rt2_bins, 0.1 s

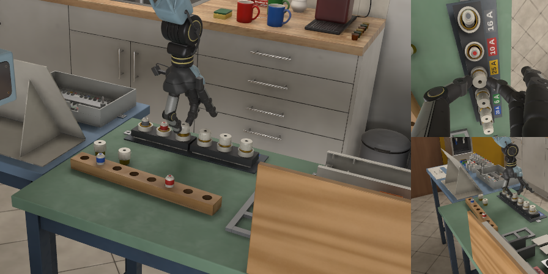R 860 2 80, 9 0 -100, 99 -10 9, 27, tips 0 -26 175, 30 98 176, 0 24 177, -30 104 173. Camera -409 -792 742, 79 45 -43, 51 -86 5

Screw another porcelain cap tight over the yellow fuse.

0 128 128 128 128 128 92 235 128 128 128 128 128 128 128 128 128 128 128 128
